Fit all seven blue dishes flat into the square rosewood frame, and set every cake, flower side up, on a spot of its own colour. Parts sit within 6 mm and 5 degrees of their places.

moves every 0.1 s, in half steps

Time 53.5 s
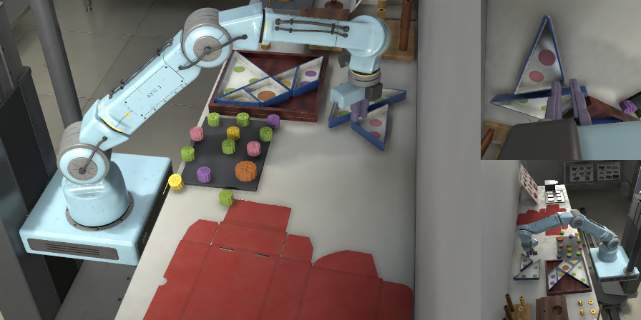C539 R554719556500600501415500447013e473663554

R500502500
hold
hold
hold
R503508495
R504516492
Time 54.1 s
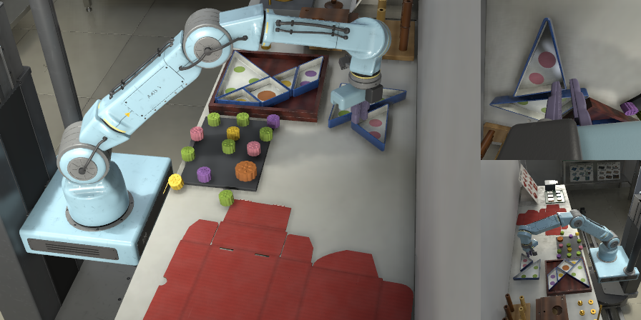C539 R554721555500600501415500447013e473664553

R506526492
R504528494
R503526497498500501500
R502516499
R500508500
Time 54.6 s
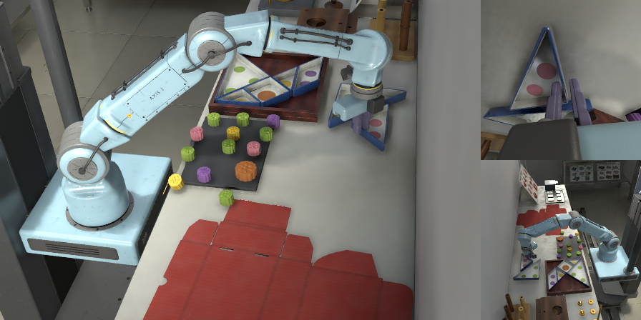C539 R555727554500600500415500447013e475666553

hold
R500500500
R500500500500500500487
hold
R500500500
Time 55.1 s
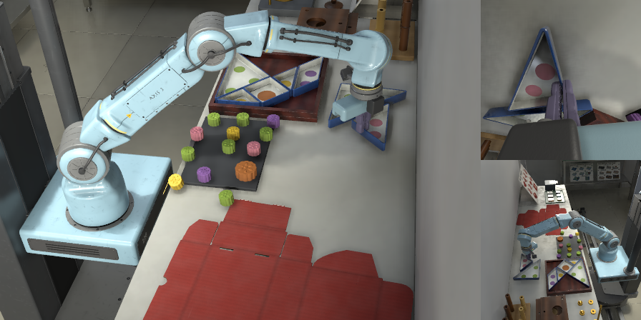C539 R555727554500600500415500447003e475665553

hold
hold
hold
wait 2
R500488500
R500472500
